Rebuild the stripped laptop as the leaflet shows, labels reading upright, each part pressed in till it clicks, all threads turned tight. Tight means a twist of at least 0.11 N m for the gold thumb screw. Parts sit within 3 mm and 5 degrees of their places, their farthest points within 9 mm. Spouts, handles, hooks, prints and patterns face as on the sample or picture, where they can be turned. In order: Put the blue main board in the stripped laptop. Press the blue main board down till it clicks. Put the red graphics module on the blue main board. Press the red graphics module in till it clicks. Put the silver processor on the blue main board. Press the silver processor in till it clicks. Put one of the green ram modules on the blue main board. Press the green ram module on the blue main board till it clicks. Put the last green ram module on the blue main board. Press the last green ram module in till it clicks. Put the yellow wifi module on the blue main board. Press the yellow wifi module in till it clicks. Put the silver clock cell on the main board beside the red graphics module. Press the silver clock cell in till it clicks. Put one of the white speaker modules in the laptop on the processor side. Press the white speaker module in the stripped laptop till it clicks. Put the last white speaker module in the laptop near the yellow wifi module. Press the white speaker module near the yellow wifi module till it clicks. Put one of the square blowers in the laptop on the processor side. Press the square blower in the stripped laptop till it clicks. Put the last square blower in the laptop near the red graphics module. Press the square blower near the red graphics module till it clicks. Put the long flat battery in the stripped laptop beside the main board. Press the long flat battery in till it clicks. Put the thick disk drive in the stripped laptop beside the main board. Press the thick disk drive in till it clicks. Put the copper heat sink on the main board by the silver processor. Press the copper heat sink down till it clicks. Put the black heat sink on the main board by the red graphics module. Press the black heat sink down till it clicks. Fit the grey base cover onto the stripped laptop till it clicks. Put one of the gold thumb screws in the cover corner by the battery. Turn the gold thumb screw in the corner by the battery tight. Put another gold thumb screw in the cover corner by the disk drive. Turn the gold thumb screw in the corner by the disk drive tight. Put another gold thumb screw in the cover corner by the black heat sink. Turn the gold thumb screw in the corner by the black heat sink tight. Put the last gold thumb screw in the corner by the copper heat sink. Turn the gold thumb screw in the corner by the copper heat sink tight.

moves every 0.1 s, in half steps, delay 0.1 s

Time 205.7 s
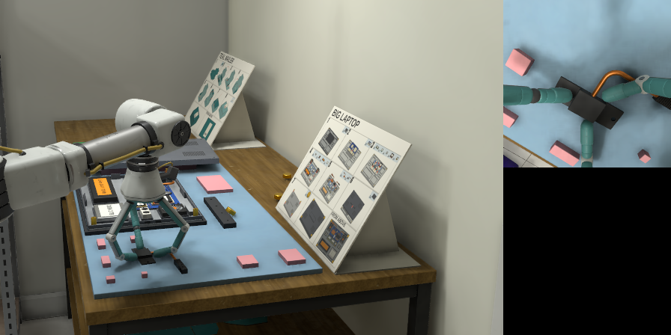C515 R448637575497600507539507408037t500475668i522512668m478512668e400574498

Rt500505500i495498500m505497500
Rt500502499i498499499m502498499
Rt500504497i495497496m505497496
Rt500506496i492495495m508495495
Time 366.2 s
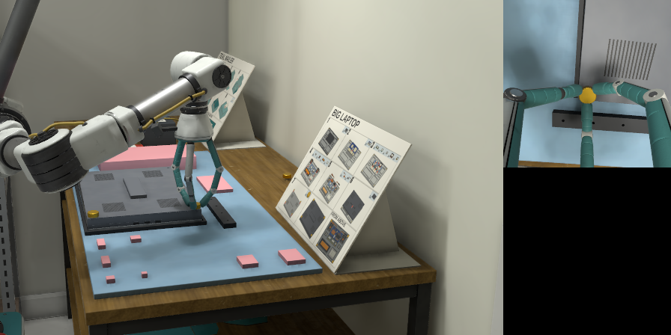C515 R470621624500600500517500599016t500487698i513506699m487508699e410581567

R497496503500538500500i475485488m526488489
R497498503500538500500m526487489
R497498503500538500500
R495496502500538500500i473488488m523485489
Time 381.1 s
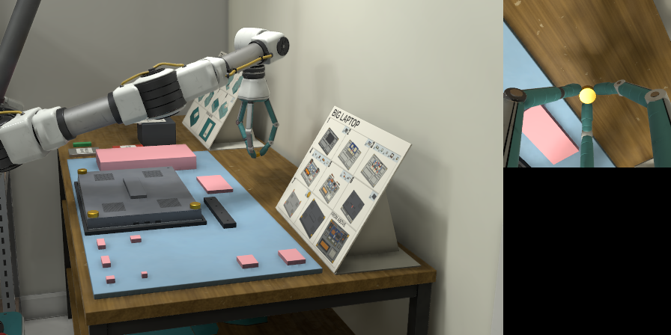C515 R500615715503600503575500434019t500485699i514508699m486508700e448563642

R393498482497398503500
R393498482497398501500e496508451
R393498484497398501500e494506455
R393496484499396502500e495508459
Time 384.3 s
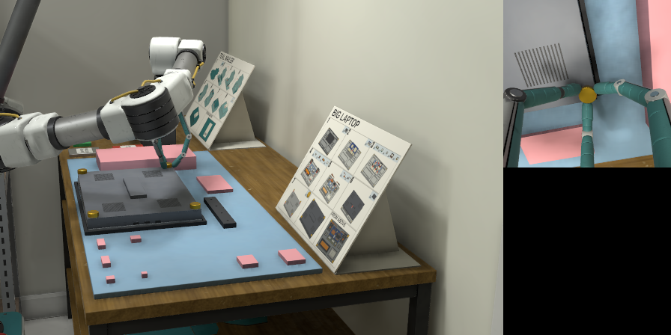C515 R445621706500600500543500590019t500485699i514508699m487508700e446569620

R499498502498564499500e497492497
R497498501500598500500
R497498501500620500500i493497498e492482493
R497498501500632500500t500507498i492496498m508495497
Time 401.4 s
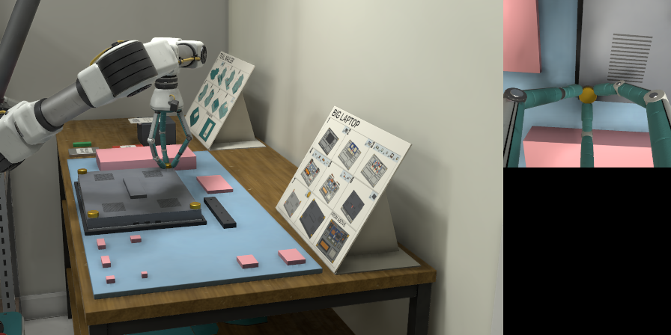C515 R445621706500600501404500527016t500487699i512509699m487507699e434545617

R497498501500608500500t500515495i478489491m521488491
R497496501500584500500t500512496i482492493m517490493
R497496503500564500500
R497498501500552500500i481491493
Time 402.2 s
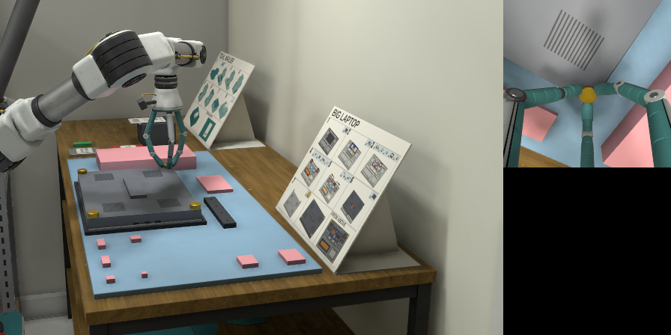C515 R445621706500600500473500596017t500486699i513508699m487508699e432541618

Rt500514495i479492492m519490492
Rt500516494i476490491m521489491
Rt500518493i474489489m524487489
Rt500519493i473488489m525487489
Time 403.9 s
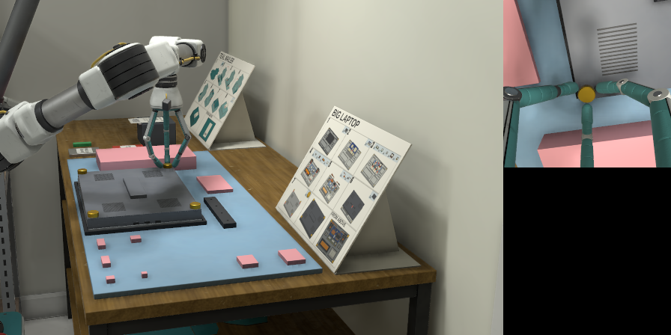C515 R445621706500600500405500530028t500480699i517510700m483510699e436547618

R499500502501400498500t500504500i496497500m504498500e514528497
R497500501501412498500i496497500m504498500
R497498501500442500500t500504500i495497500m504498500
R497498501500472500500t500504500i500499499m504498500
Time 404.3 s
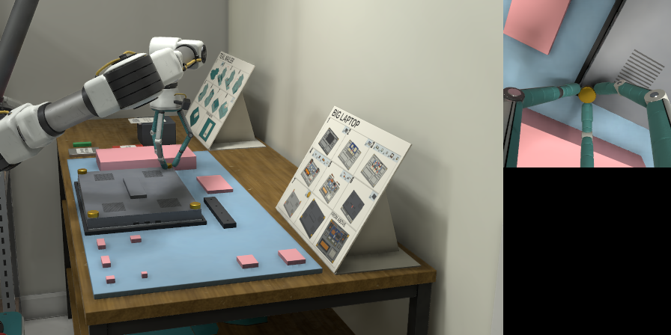C515 R445621706500600501404500470021t500483699i514509700m485508699e438552617

Rt500502499i497497498m503499499
Rt500505498i492493496m509496496
Rt500504498i492493497m507496497
Ri493494498m507497498
R497498501
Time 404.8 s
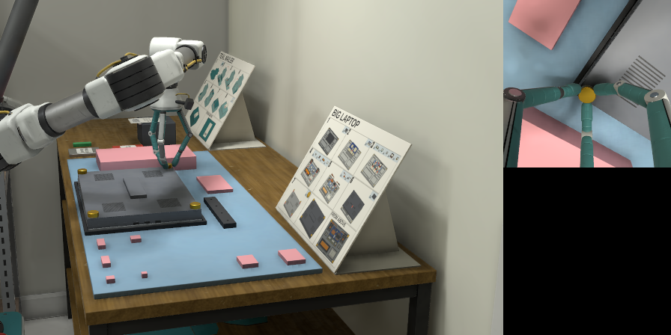C515 R445621706500600501407500464019t500484699i513508699m486507699e439553617

R497498501500502500500t500505498i492494497m509496497
R497498501500514500500t500510497i486490495m515493495
R500498500500526500500t500514495i482488492m519490492
R500498500500534500500i481488492m519490492
R500498500498538499500i480488492m520489492e494488500
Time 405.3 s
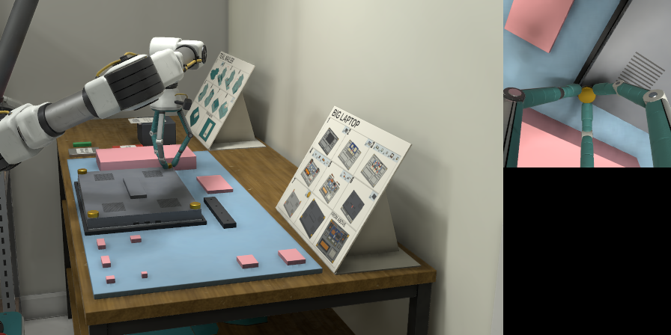C515 R445621706500600501404500474017t500486698i512508699m487508699e439553617

R497498501498538499500t500514495i479487491m521488491
R497498501498538499500t500516494i476486489m524486489
R498498499501538498500t500518493i474486488m525485488
R498498499501538498500t500518494
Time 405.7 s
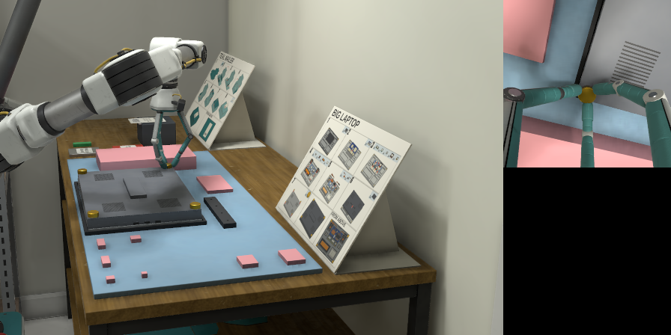C515 R445621706500600500400500497016t500486698i512507699m487508699e438550618

R497498501500538500500t500517494
R499498502500536500500
R499498502500526500500
hold
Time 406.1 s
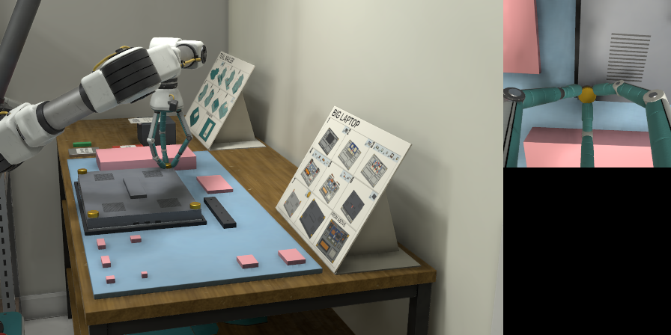C515 R445621706500600500402500520016t500486698i512508699m487508699e437549617

hold
hold
R497498501500512500500
R497498501500526500500
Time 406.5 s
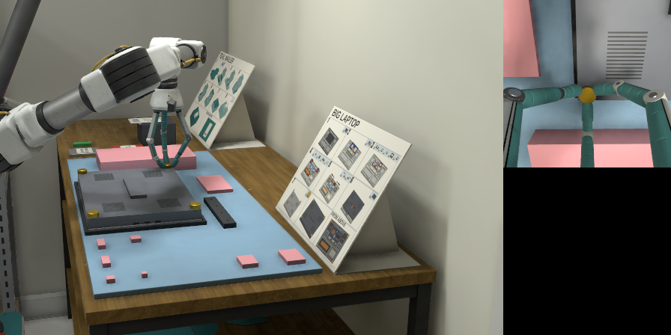C515 R445621706500600501403500525016t500486698i512508699m487508699e437549617

R497498501500536500500
R497498501498538499500
R499498502498538499500i473487488m524484488
R499498502500538500500e496492500
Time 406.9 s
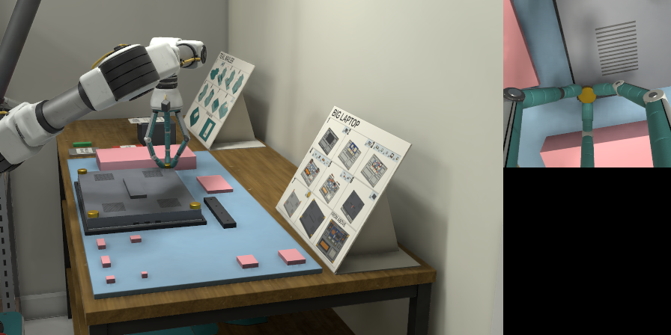C515 R445621706500600500410500544016t500486698i512507699m487508699e436548617

R498498499501538498500
R497498501501538498500
R499498502500538500500
R499498502500536500500
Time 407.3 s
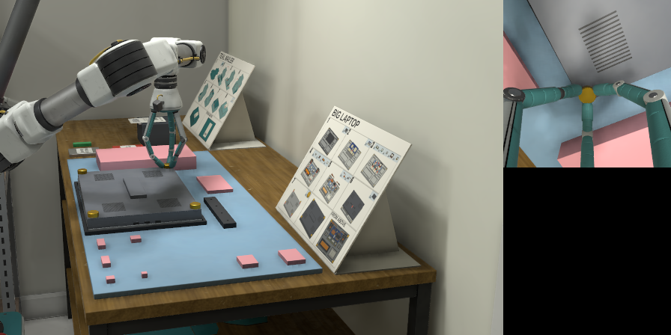C515 R445621706500600500423500564016t500486698i512508699m487508699e435546618

R500498500500524500500
hold
hold
hold
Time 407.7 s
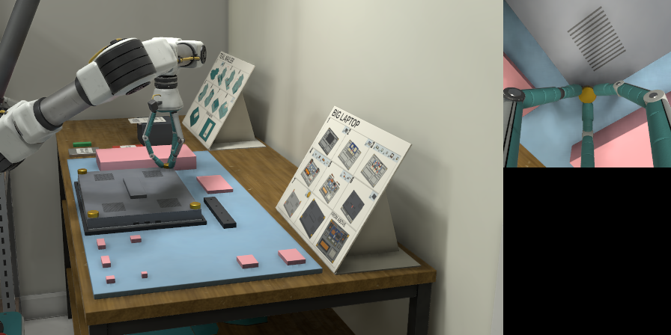C515 R445621706500600500432500574016t500486698i512508699m488508699e434545618

R499498502500514500500
R499498502500528500500
R497498501499536497500
R498498499499538497500i473488488m523482488
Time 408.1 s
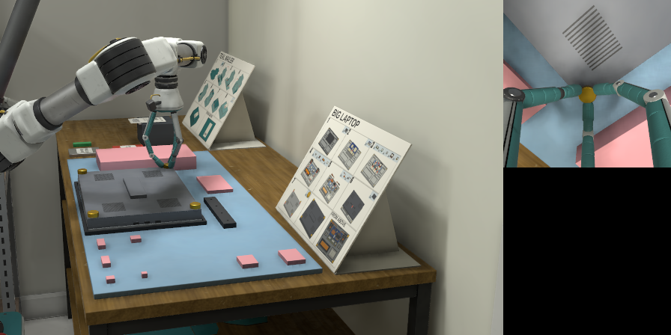C515 R445621706500600500441500580016t500486698i513507699m488509698e434545618

R498496499500538500500e492488503
R498498499500538500500
R498498499500538500500
R497498501500538500500i471489488m521480489
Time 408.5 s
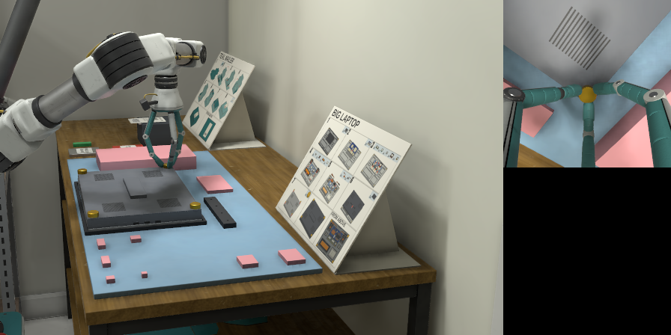C515 R445621706500600500461500592016t500486698i513507699m489509698e433542618

R498498499500538500500
R497498501500536500500
R497496501498526499500i470492488m520479489
Ri469493488m519478489
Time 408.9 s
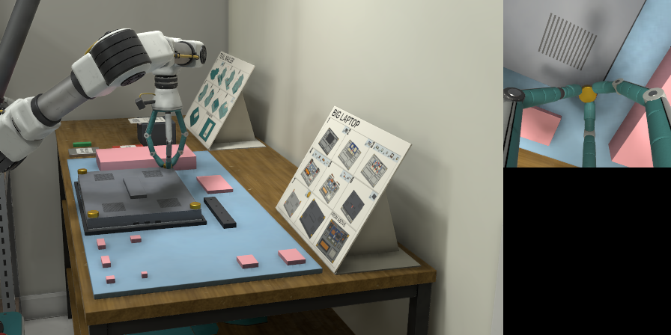C515 R445621706500600500484500599016t500486698i514505699m490510698e432540619

Ri468494488m518477489
hold
Ri468495488m518476489
Rt500512496i475496491m514482492
R498498499501500498500t500504499i491499498m505494498
R498496499501494498500t500499500i501500500m500501500
R497496501500480500500t500499500i501501500m499500500
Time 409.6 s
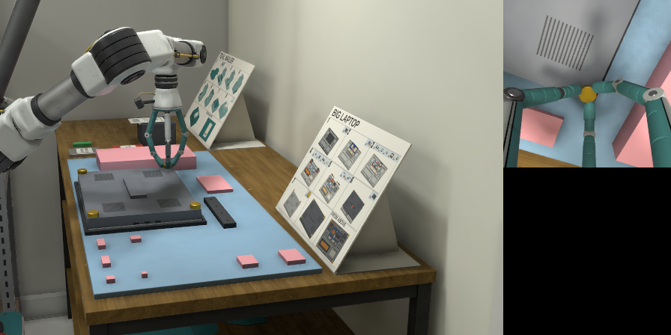C515 R445621706500600500485500599018t500485698i515506700m489511699e431540618

R497496501500466500500t500498500i501501500m498500500
R497498501500456500500t500498500
R497498501500450500500t500500502i498502500m497497501
R497500501500438500500t500501502
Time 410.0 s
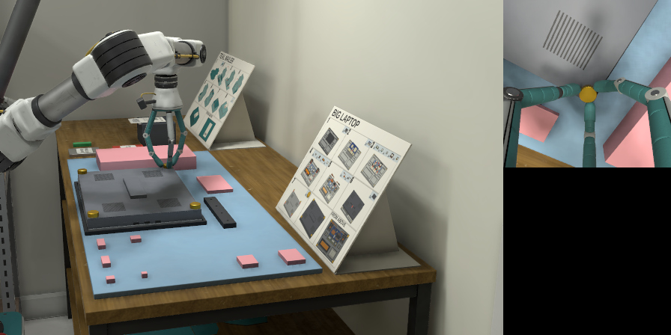C515 R445621706500600500468500595022t500483698i517507700m487512699e432541618

R499500502500430500500t500503501m498498500e510518495
R497498501500448500500t500506500
R497498501500474500500t500506500
Rt500503499i496497499m504498499
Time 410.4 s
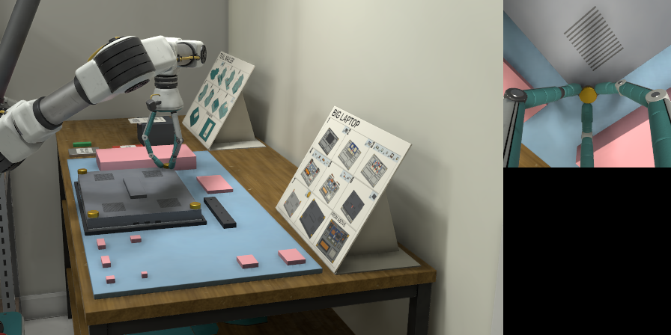C515 R445621706500600500435500576021t500485700i515510700m484509699e434544618

Rt500506497i491494497m509495497
Rt500508496i490493496m511494496
Ri491494497m509495497
Ri491495497
R497498503500502500500t500510497i488494496m512494497
R497498503500512500500t500518493i478488490m522488491
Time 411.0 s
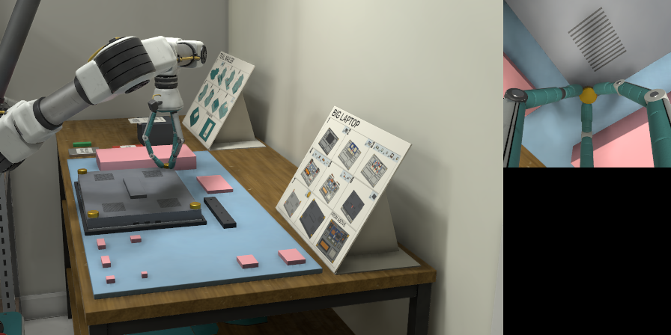C515 R445621706500600500433500574018t500487699i514508699m486508699e434544618

R497498503500526500500t500525489i469482485m531483485
R497498503501534498500t500526489
R497496503500538500500i468484485m530482486
R495496502500538500500t500524490i467485485m528481486
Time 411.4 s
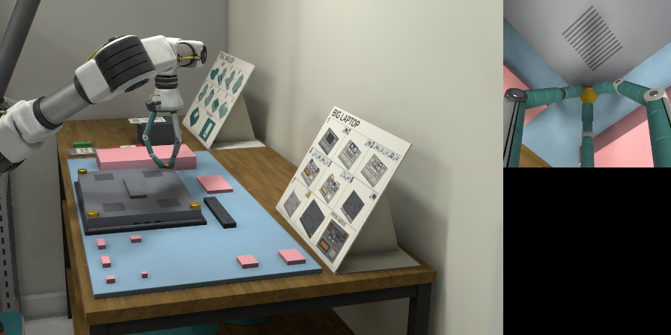C515 R445621706500600500443500582016t500488698i515506699m488508698e433543618

R495498502500540500500i466487485m527480486
R495496502498540499500
R495496502498540499500i464490485m525477486
R495498502500538500500
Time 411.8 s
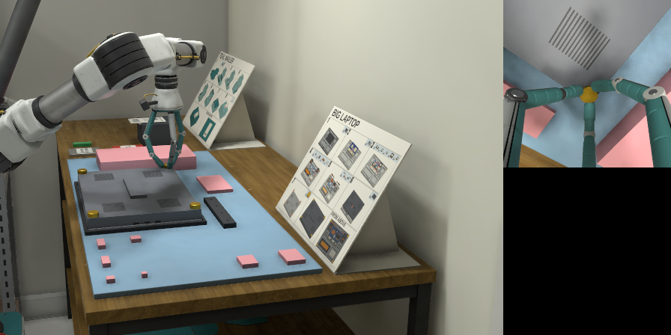C515 R446621706500600500467500594016t500488698i516503699m490511698e432541619

R495496502500536500500i463492484m522474486
R495496502500526500500i462494484m521473486
Ri461495484m520471486
Rt501524490i460497484m519471486
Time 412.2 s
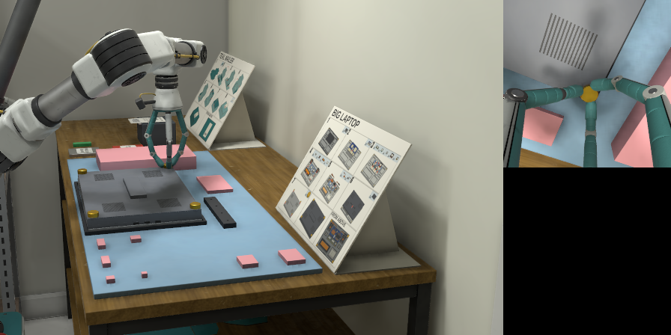C515 R446621706500600500484500599016t500488698i517502699m491511698e432540619

hold
Rt501524490i459499484m519469486
Rt501518493i470493488m518481490
R494496504500500500500t500506498i489500497m505492497
R492496503500498500500t500499500i500501500m499500500
R493492502t500499500i501501500m498500500
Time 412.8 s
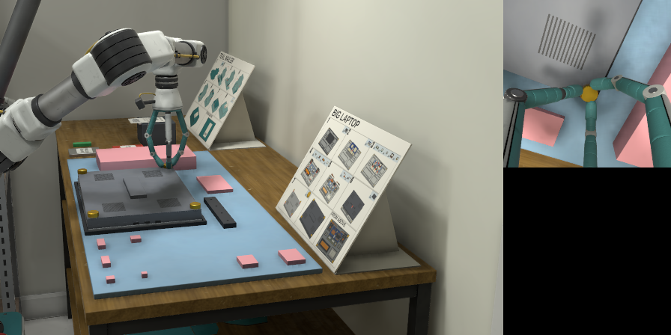C515 R446621706500600500485500599018t500486699i518501699m491511698e432540619

R493488502t500499500i501502500m498501500
Rt500499500i502502500m498500500
Rt500495500i504504500m495502500
Rt500493500i502506501m493501501
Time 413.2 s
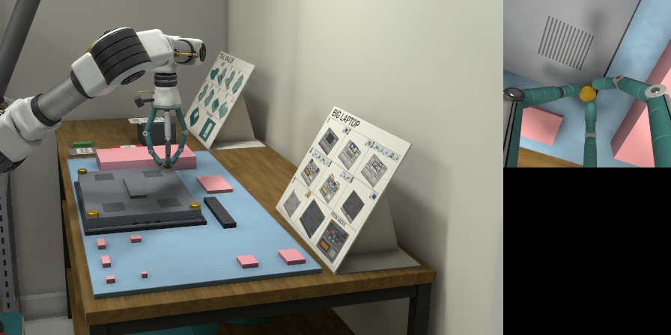C515 R445620706500600500484500599023t500484699i520503699m488512698e431540619

Ri501506501m494500501
Ri499505501m496499501
hold
Rm498499500
R498492499
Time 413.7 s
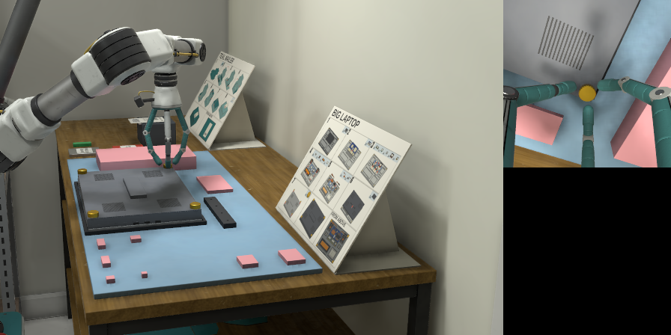C515 R445620706500600500484500599033t500477699i520511700m481512700e431540619

R499482497
R502474484500498500500
R511472461500496500500e503526460
R519478430500488500500
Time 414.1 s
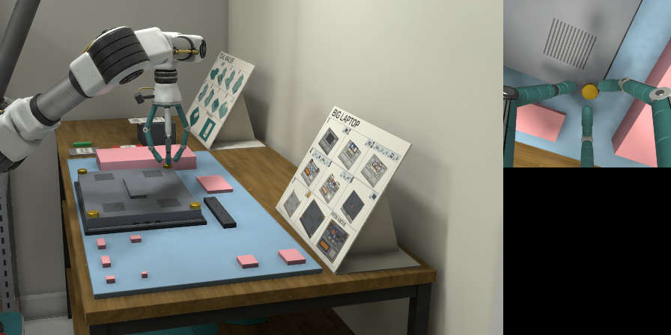C515 R446617705500600500484500599034t500477699i520511700m480512699e431540618

R529488404500480500500
R531494388500472500500e484558399
R534496380500468500500e482570398
R536498376498466499500e476570402
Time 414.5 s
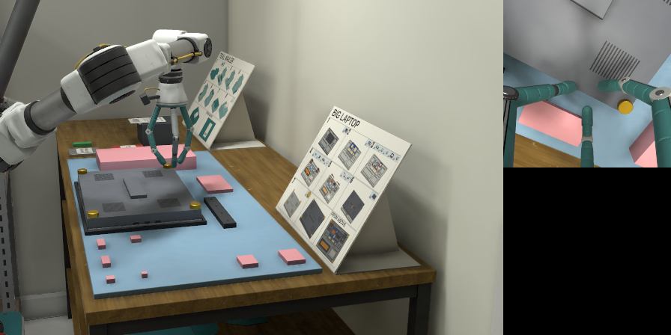C515 R451615687500600501471499596034t500477699i520511700m480512699e429547603

R538498375498464499500
R536496376498462499500
R536498376498462499500
R536498376498462499500
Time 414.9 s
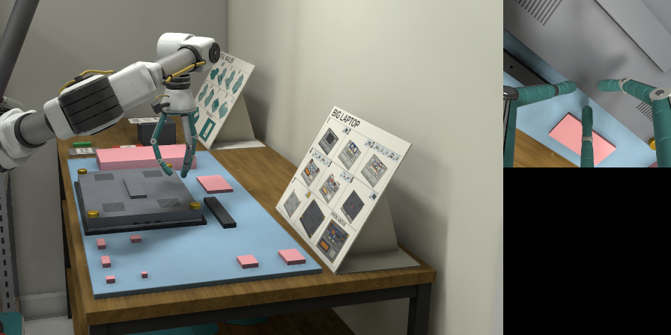C515 R458615664500600501450499587034t500477699i520511700m480512699e423559586

R536498376498464499500e452544436
R534498380498464499500
R531496388498464499500
R529496400498468499500
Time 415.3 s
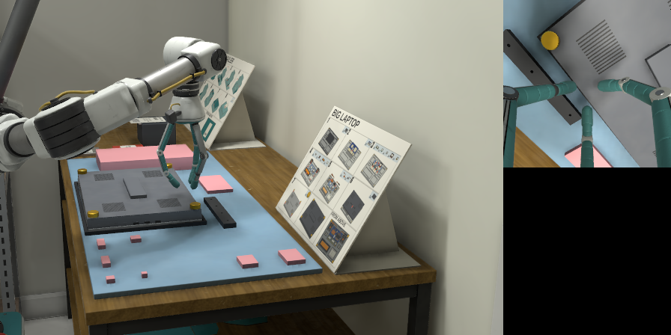C515 R464615642500600501431499573034t500477699i520511700m480512699e414567574

R524498417498476499500
R518498438498486499500
R512498459498492499500
R505496476
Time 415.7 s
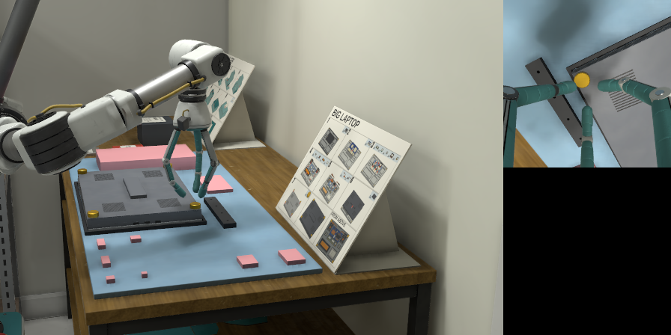C515 R469615626500600501422499562034t500477699i520511700m480512699e409574568

R500496489
R499496497
hold
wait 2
R497504501
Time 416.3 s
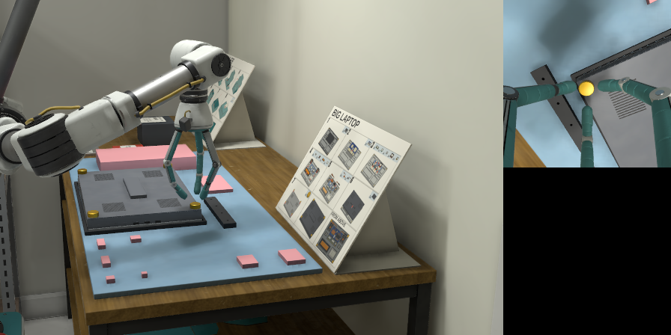C515 R470615624500600500421500562034t500477699i520511700m480512699e408574567

R497510501
R497518501
R497520501498500499500
R497518501
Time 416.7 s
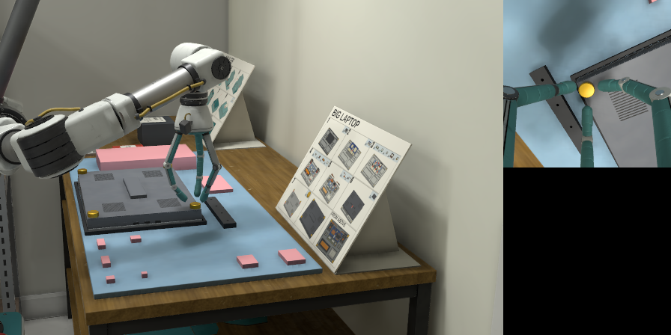C515 R470617624500600500421500562034t500477699i520511700m480512699e408575567

R497514501t500501500i496498499m502499500
R497508501t500504500i494497499m504498500
R497504501
Rt500504500i496498500m504498500
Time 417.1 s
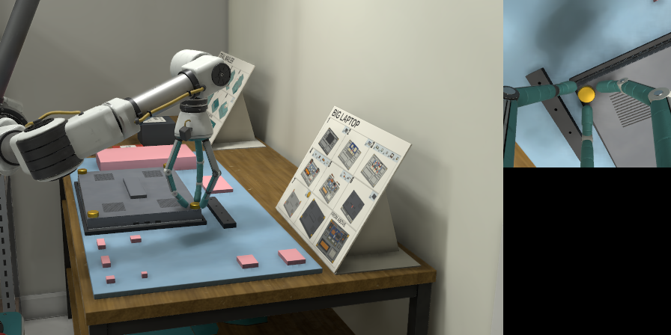C515 R470621624500600500421500562027t500480699i516509699m483510699e408576566

Rt500504500i496498500m504497500
R497498501m504497500
Rt500504500i500501500m500499500
Rt500502500i496498499m504498499
Rt500505498i491495497m509495497
hold
Ri492495497
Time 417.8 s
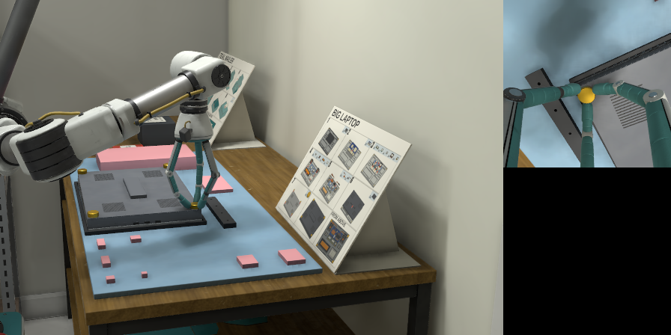C515 R470621624500600500421500562018t500484699i512507699m486508700e408576566

hold
R497496501500502500500t500507498i490494496m511494496
R497496501500514500500t500512496i484490493m517490493
R497498501500528500500t500515495i480488491m521488491
R497498501500538500500i479488491m521487491e496498499
R497496501500542500500t500515495m521486491
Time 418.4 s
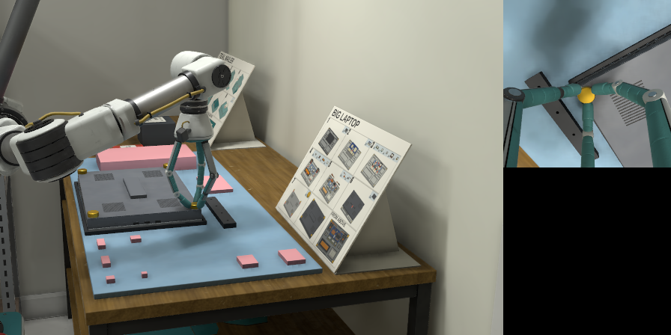C515 R470621624500600500428500570017t500485698i512506699m488509699e408576566

R497496501500542500500i478490491m520485491
R497496501498542499500t500514495i479493492m516485492
R498496499498542499500t500515495i476493491m517483491
R497496501500538500500i475494491m517482491
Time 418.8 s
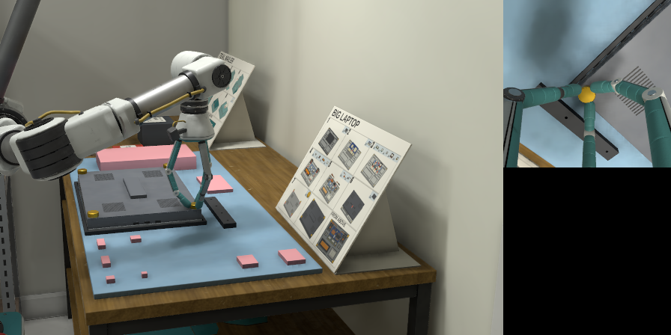C515 R470621624500600500449500586017t500485698i514503699m490510699e408575566

R496496500500526500500i474496491m515481491
R496496500500514500500i473497491m514479492
Ri473498491m514478491
hold
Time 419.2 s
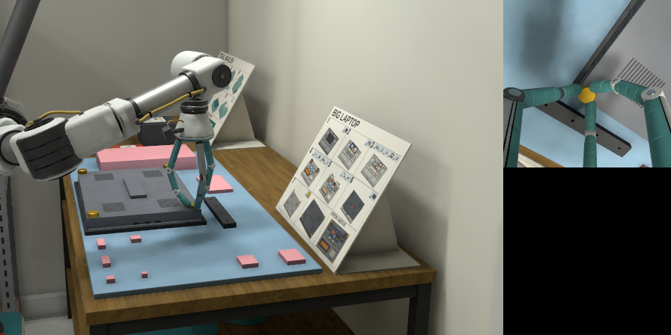C515 R470621624500600500462500593016t500486698i514502699m490511699e408576566

Ri473500491m513476491
Rt500511496i479500493m510482493
R497496501500498500500t500504499i493500498m503494498
Rt500499500i501500500m500501500
R497492501500498500500i501501500m499500500
R497488501t500498500i501501500m499500500
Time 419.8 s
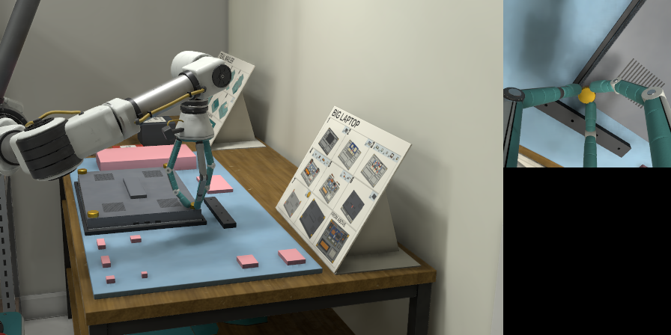C515 R470621624500600500461500592018t500485698i514502699m489512699e408576567

Rt500498500i502502500m498500500
Rt500494500i505504500m494502500
Ri505506500m493501500
Rt500496501i503506500m494499500
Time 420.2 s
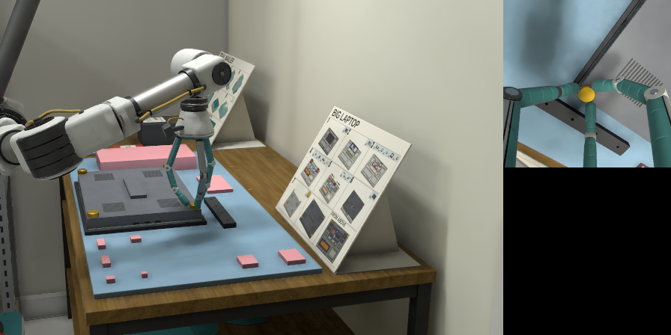C515 R470620624500600500461500592025t500481698i517505699m486513699e408575567

hold
R497494501t500496501i503504501m496500501
R497488501t500491500i508506500m491504500
R497476501t500486500i512508500m487506500
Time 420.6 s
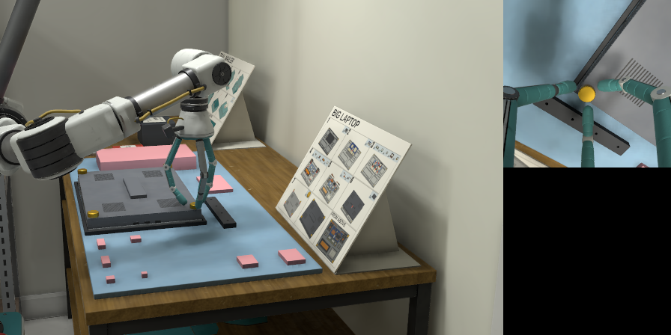C515 R470620624500600500461500592035t500476699i521511699m480513699e408575567

R497462501499498497500t500484500i514509500m485508500
R497448503499494497500t500483500i515509500m485508500
R497436503493484495500t500487500i511507500m489507500e508470514
R496428505488474493500i507504500e512462520
